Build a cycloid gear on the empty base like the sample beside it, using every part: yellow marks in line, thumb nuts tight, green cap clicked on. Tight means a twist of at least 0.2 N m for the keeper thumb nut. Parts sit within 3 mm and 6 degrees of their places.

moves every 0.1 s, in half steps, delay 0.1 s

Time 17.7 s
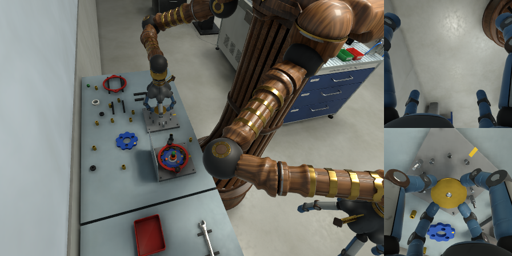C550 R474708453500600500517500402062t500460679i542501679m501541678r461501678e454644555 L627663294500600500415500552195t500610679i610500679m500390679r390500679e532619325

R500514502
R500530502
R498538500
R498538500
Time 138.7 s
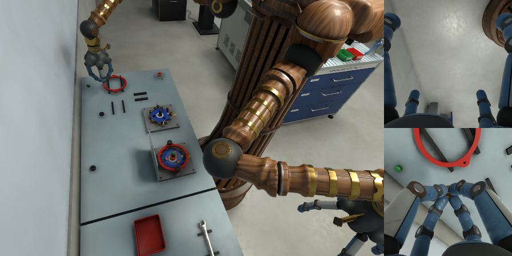C550 R391699495499600500545501411009t500486678i515499678m501514679r487500678e447581570 L627663295500600500415500552195t500610679i610500679m500390679r390500679e532619325

R615500448498498498500e496490489
R615498448e492494485
R615498448e487498476
R615500448e484502469
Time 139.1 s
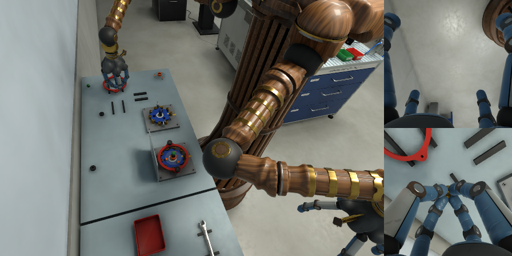C550 R416699483499600500546500411009t500486678i515499678m501514679r487500678e447577569 L627663295500600500415500552195t500610679i610500679m500390679r390500679e532619325

R613500448e481506463
R613498448
R613498448i481502488m498481488r517497490
R613500448500498498500
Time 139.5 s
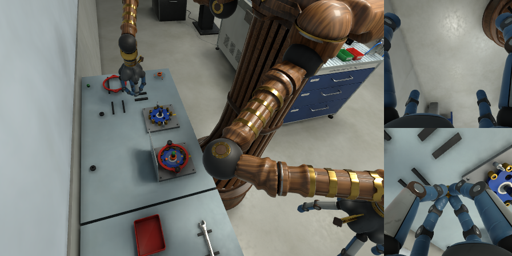C550 R441699471499600500546500411009t500486678i515499678m501514679r487500678e443577563 L627663295500600500415500552195t500610679i610500679m500390679r390500679e532619325

R615500448e469526433
R615500448e469526423
R612498450
R610502449
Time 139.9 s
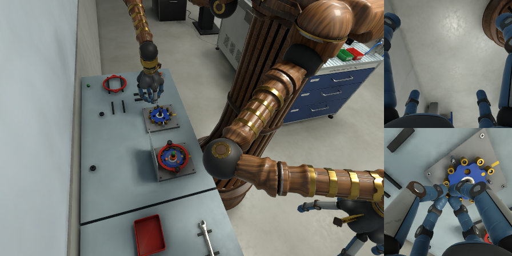C550 R465699460500600500547500412009t500486678i515500678m500514679r486499678e437582549 L627663295500600500415500552195t500610679i610500679m500390679r390500679e532619325

R597522456
R578542467i483501490m500482489r517499490
R547550483
R519548495e500538472
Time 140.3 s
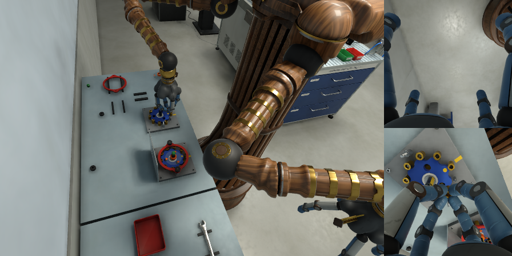C550 R486704449500600500547500412009t500486678i515500678m499514679r486499678e432595530 L627663294500600500415500552195t500610679i610500679m500390679r390500679e532619325

R506528503e501518490
R502508502
hold
hold
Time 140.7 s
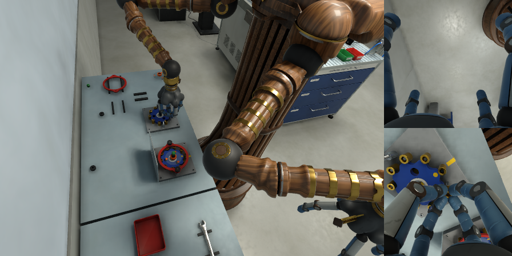C550 R489710448500600500547500412009t500486678i515500678m500514679r486499678e432601526 L627663295500600500415500552195t500610679i610500679m500390679r390500679e532619325

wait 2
R499498504
Ri483500489m501482489
R499500504
hold
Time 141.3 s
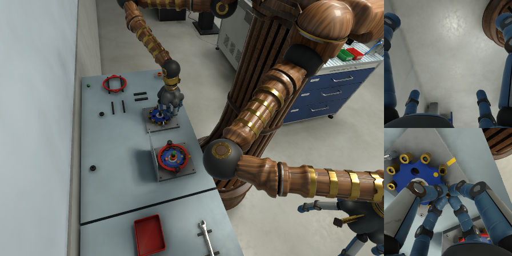C550 R489710448500600500547500412009t500486678i515500678m500514679r486499678e432600527 L627663294500600500415500552195t500610679i610500679m500390679r390500679e532619325

hold
hold
R502508502
R502516502500498502500
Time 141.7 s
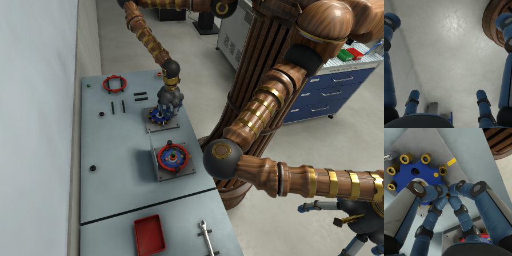C550 R488711449500600500547500412009t500486678i515500678m500514679r486500678e432600527 L627663294500600500415500552195t500610679i610500679m500390679r390500679e532619325

R502512502500490502500
R502504502500480500500
R502504502500470500500
R502506502500466500500
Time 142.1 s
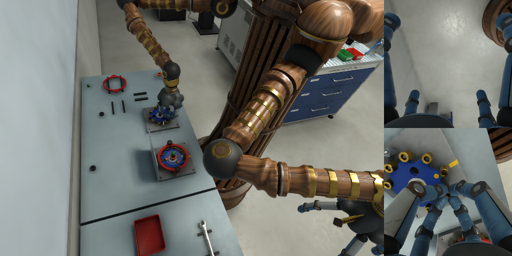C550 R488713449500600500556500417009t500486678i515500678m500514679r486500678e432601525 L627663294500600500415500552195t500610679i610500679m500390679r390500679e532619325

R502504502500478500500
R500500502500492500500
hold
hold
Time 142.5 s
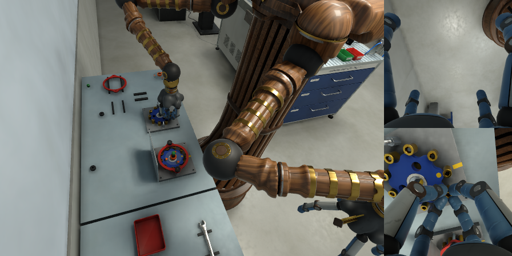C550 R488714448500600500567500426009t500486678i515500678m500514679r486500678e432599523 L627663294500600500415500552195t500610679i610500679m500390679r390500679e532619325

R501504504t500510494i487500492m501486492r513500492
R499510504t500503499i495500498m500495498r505500498
R500508502t500499500i501500500m500501500r499500500
R500502502500502500500t500499500i501500500m500501500r499500500
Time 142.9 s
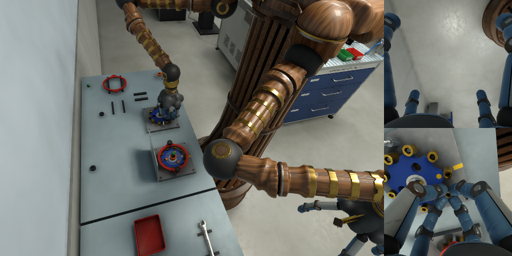C550 R488715449500600500567500426011t500485679i516500678m500515679r486500679e432600523 L627663294500600500415500552195t500610679i610500679m500390679r390500679e532619325

Rt500498499i501500499m500501499r498500499
R502498502t500498499i502500499m500502499r498500499
R502496502t500494500i506500500m500506500r493500500
R501492504i506500501m500507500
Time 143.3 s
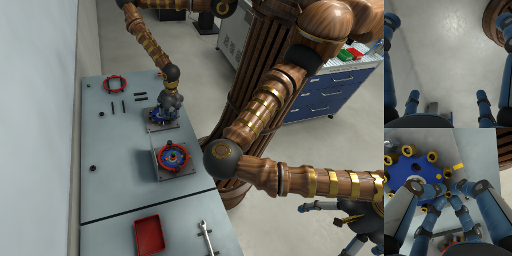C550 R488715448500600500566500425015t500482678i518500678m500517678r483500678e432600523 L627663294500600500415500552195t500610679i610500679m500390679r390500679e532619325

R499476508i504500501m500505500
R498460516500504500500e499466518
R489460551498514500500e507458560
R479472588500522500500
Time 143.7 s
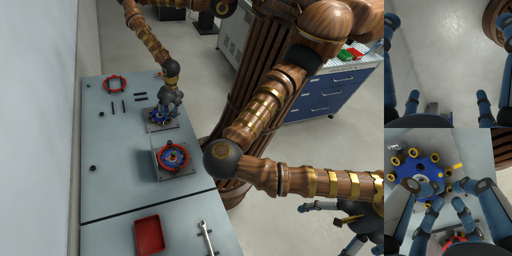C550 R488709451500600500564500423026t500478679i523500678m500523678r478500679e432596525 L627663294500600500415500552195t500610679i610500679m500390679r390500679e532619325

R471482615500532500500
R470490625500540500500
R470494625500546500500
R470496623500548500500e574462644
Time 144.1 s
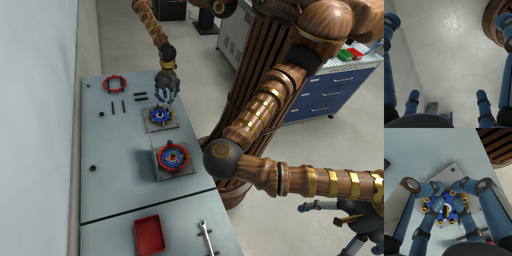C550 R481706476500600500542500409026t500477679i523500678m500523678r477500679e439588555 L627663295500600500415500552195t500610679i610500679m500390679r390500679e532619325

R470498621500550500500e587460638
R468500621502552500500
R470500623502552500500
R468500625500552500500
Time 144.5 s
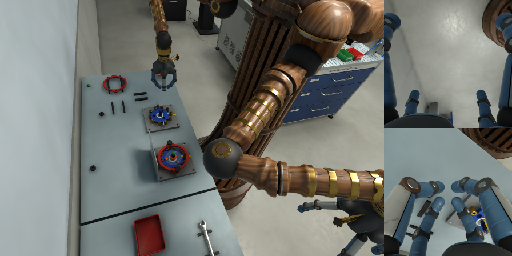C550 R474706502500600500504500400026t500477679i523500678m500523678r477500679e459581587 L627663295500600500415500552195t500610679i610500679m500390679r390500679e532619325

R467500627500550500500e613450587
R470500625500548500500
R470498621502542500500
R471498613502534500500
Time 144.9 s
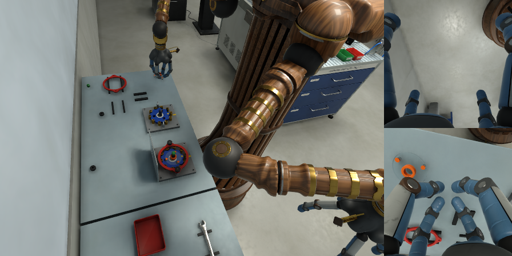C550 R467706530500600499467499406026t500477679i523500678m500523678r477500679e485570607 L627663295500600500415500552195t500610679i610500679m500390679r390500679e532619325

R476498594500526500500
R484500570500518500500
R492500541e516484502
R498498514
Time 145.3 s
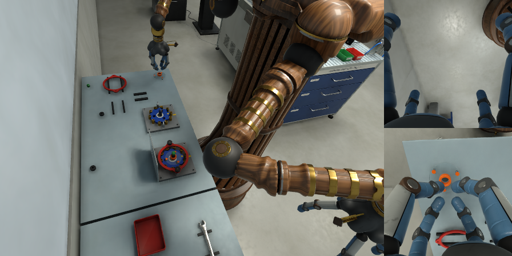C550 R463706549500600499451500413026t500477679i523500678m500523678r477500679e500563614 L627663295500600500415500552195t500610679i610500679m500390679r390500679e532619325

hold
hold
hold
hold
hold
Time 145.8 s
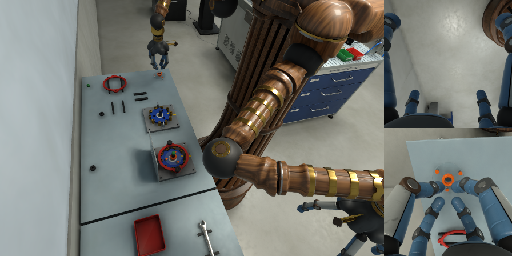C550 R462706550500600500451500413026t500477679i523500678m500523678r477500679e501562613 L627663295500600500415500552195t500610679i610500679m500390679r390500679e532619325

R504500499
hold
hold
R502518498500504500500t500498500i502500500m500502500r498500500
R504540499500506500500t500494500i506500500m500506500r494500500
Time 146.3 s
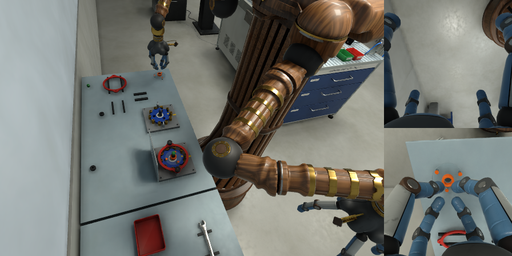C550 R463706549500600500451500413026t500477679i523500678m500523678r477500679e501562613 L627663295500600500415500552195t500610679i610500679m500390679r390500679e532619325

R504548501500506502500
R502546502500506502500
R504538501
R502528500
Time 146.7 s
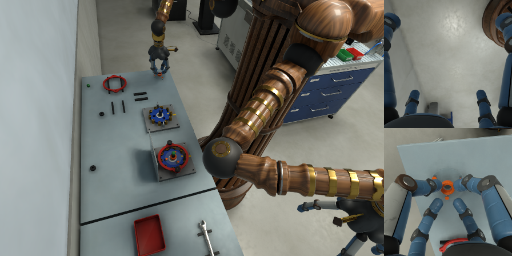C550 R463715549500600499447499415037t500472679i528500678m500528678r472500679e500573615 L627663295500600500415500552195t500610679i610500679m500390679r390500679e532619325

R502514498
hold
hold
Rt500503500i498500500m500498500r503500500
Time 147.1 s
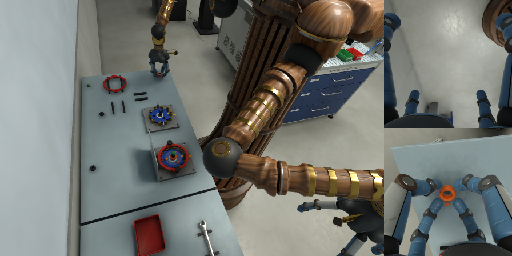C550 R463720549500600500447499415038t500472679i529500678m500529679r472500679e499577616 L627663295500600500415500552195t500610679i610500679m500390679r390500679e532619325

Rt500505500i496500500m500496500r505500500
R502498500500502500500t500505500r505500500
Rt500505500i496500500m500496500r505500500
Rt500505500i496500500m500496500r505500500
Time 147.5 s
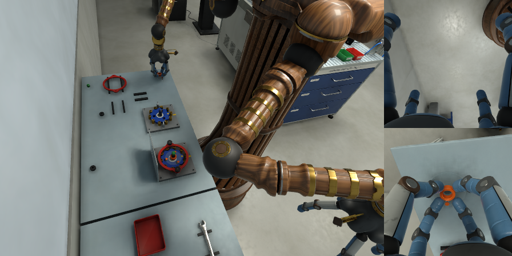C550 R463719549500600500446500416030t500476679i525500679m500525679r476500679e499577616 L627663295500600500415500552195t500610679i610500679m500390679r390500679e532619325

Rt500505500i496500500m500496500r506500500
Rt500500499i495500500m499500500r500500499
R502496500500502500500t500505496i493500496m500493496r508500495
R502480498t500511494i486500492m500485492r516500491
R503460494500500500500
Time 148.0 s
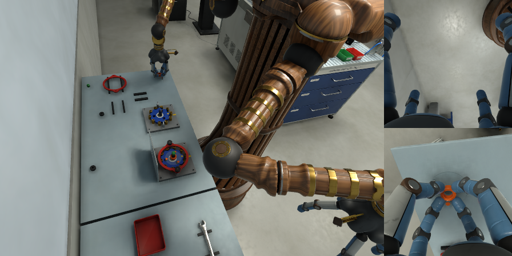C550 R463719549500600500446500416026t500478679i522500679m500524679r477500679e499577616 L627663295500600500415500552195t500610679i610500679m500390679r390500679e532619325

R506438475500498500500e490448486
R509426449500496500500e477446478
R512434417500496500500m499486493e452470469
R516450391500496500500t500511495i485501492m499484492r517499492
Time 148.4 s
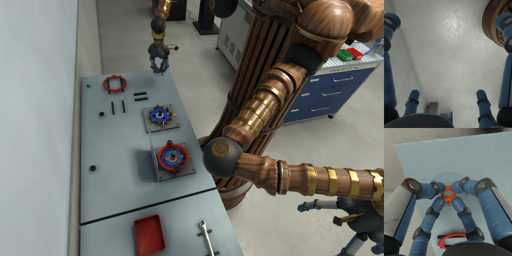C550 R464707543500600500447499415024t500480678i522500678m501523678r479501679e498567613 L627663295500600500415500552195t500610679i610500679m500390679r390500679e532619325

R518468375500494500500t500512493i483501490m499482490r519499490
R517484371500492500500t500513492i481500489m499480489r521499488
R517492371500492500500t500513493e383556426
R519496371500494500500e380554408
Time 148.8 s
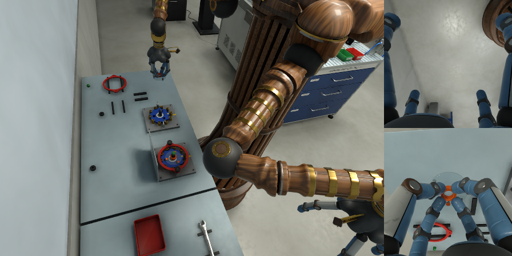C550 R467699517499600500450500413023t500480678i521500678m500523678r479501679e479572604 L627663295500600500415500552195t500610679i610500679m500390679r390500679e532619325

R519498371498494500500
R519500371498492500500
R519498371498492500500e405554373
R517498371498494500500e413546364
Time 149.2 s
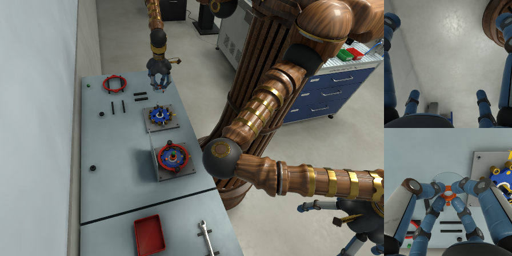C550 R470699489500600500455500411023t500480678i521500678m500523678r479500679e455585582 L627663295500600500415500552195t500610679i610500679m500390679r390500679e532619325

R518498379498496500500e433542367
R516498391498496500500
R513498413
R509498439
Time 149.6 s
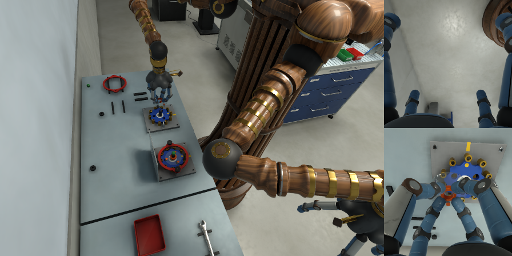C550 R473699462500600500458500409023t500480678i521500678m500523678r479500679e439594554 L627663294500600500415500552195t500610679i610500679m500390679r390500679e532619325

R506500471498498500500
hold
hold
R501498504
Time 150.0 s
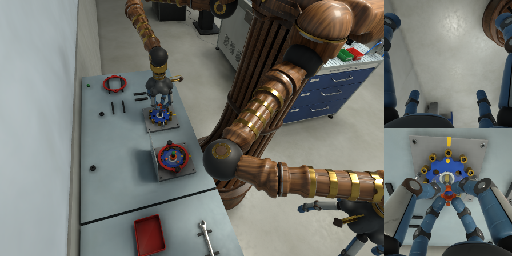C550 R474699453500600500459500409023t500480678i521500678m500523678r479500679e436597545 L627663294500600500415500552195t500610679i610500679m500390679r390500679e532619325

hold
hold
R500500502
hold
R499498504
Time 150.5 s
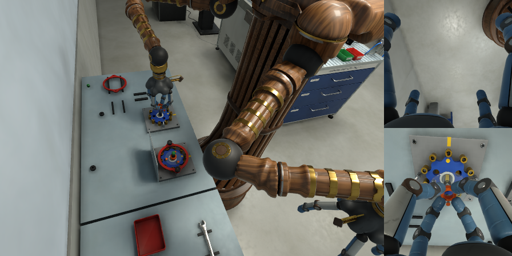C550 R474699453500600499459500409023t500480678i521500678m500523678r479500679e436597545 L627663294500600500415500552195t500610679i610500679m500390679r390500679e532619325

hold
hold
R502500502502500502500
R504506503499502506500
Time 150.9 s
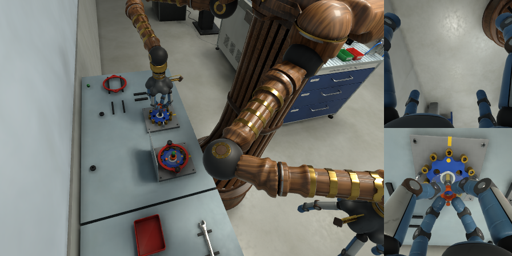C550 R474699453500600499459499409023t500480678i521500678m500523678r479500679e436597545 L627663295500600500415500552195t500610679i610500679m500390679r390500679e532619325

R507518505496502512500
R509526507496502516500
R507526505493502517500e498520488
R506522503494500513500
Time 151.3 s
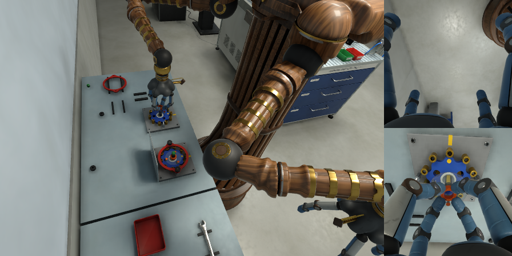C550 R475702454493600498458495409023t500480678i521500678m500523678r479500679e436600544 L627663294500600500415500552195t500610679i610500679m500390679r390500679e532619325

R504514503
R502508502500500502500
R500508502
R496508499
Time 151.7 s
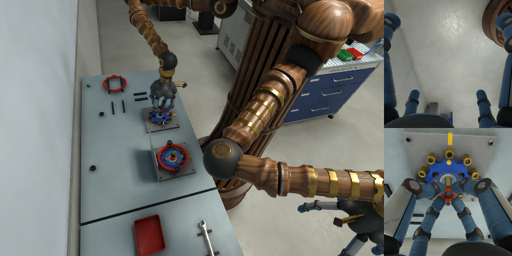C550 R475705454486599495459490410023t500480678i521500678m500523678r479500679e436602542 L627663295500600500415500552195t500610679i610500679m500390679r390500679e532619325

R494508499
R492508499501500496500
R492510499503500490500
R490510499506500485500
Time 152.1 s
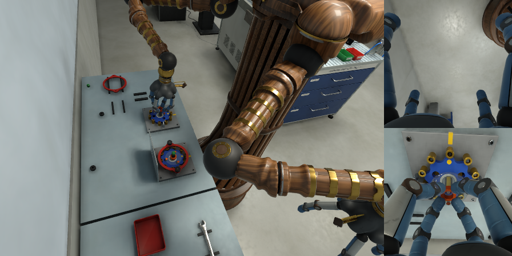C550 R475706454488599496459491409023t500480678i521500677m500523678r479500679e436602543 L627663295500600500415500552195t500610679i610500679m500390679r390500679e532619325

R490510499505500482500
R494512499502500486500
R500514502
R504514503
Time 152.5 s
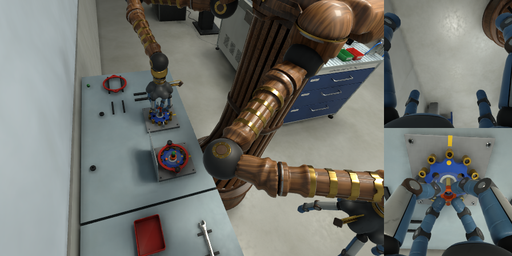C550 R474706453500600500458500409023t500480678i521500678m500523678r479500679e436600544 L627663294500600500415500552195t500610679i610500679m500390679r390500679e532619325

hold
R502514502
hold
hold
R502500502e498492498
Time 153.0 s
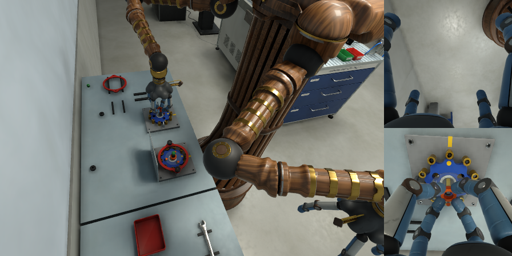C550 R474706453500600500458500409023t500481678i521500677m500523678r479500679e436600544 L627663294500600500415500552195t500610679i610500679m500390679r390500679e532619325

R502490502e499486496
R502490502e501494496
R504492503500500500500t500509495i488500494m500487493r515500492
hold
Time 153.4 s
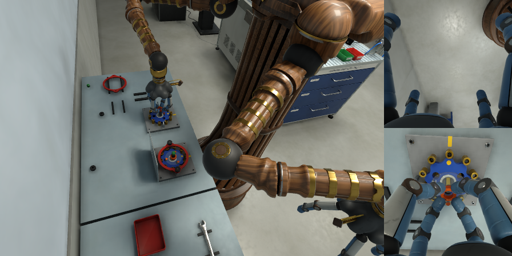C550 R474705453500600500458500409023t500480678i521500678m500523678r479500679e435599543 L627663294500600500415500552195t500610679i610500679m500390679r390500679e532619325

hold
R507502505496500516500i487500493
R513506506490500527500
R512506504493500519500t500510495i486500493m499485493r515499492
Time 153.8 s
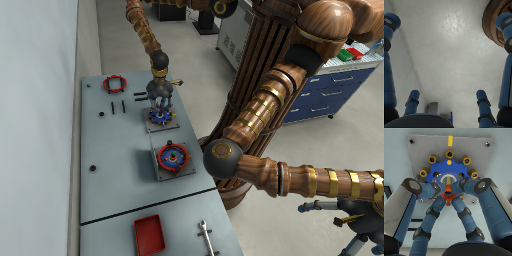C550 R474705454495600499458497409023t500480678i522500678m501523678r479501679e435599543 L627663295500600500415500552195t500610679i610500679m500390679r390500679e532619325

R506506503497500508500t500512494i484500491m499483491r517499491
R500506502t500510495i487500493m499486493r514499493
R498504502
R494502499
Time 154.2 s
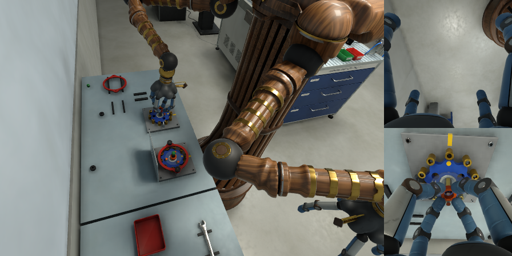C550 R475706454487599495459490409023t500480678i522500678m501523678r479501679e435602542 L627663294500600500415500552195t500610679i610500679m500390679r390500679e532619325

R494500499500500498500
R492500499503500494500i486501493m499485493r516499492
R492502501506500487500t500512494i483501491m499485492r518499490
R492502499507500483500i485499492m500494496r511498494
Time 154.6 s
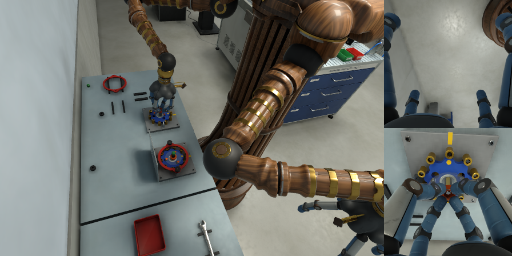C550 R474706454489599497459492409012t500482678i520500677m500513674r483501677e435601542 L627663295500600500415500552195t500610679i610500679m500390679r390500679e532619325

R492504497504500484500t500510494i484498491m500496498r513497493e498488500
R498506500501500490500t500510494i483498491
R502508500
hold
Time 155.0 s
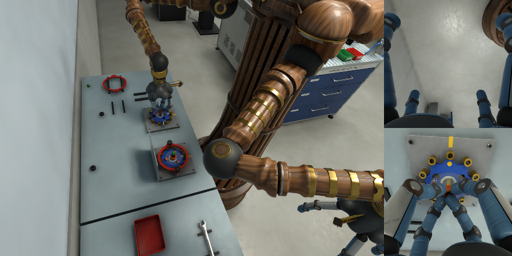C550 R474707454500600500458500409004t500483677i520501677m500506670r483501677e435599542 L627663295500600500415500552195t500610679i610500679m500390679r390500679e532619325

hold
R502494500
R502484500
R500486500t500504498i488500493m500501500r515500491
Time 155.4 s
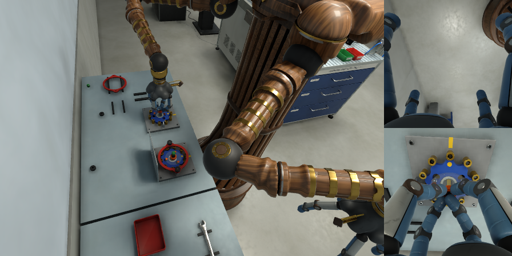C550 R474706454500600500458500409000t500488674i517500676m500506670r483500677e435598543 L627663295500600500415500552195t500610679i610500679m500390679r390500679e532619325

Rt500501500i492500496m500505503r511500494
R502496502
Rm500503502
hold
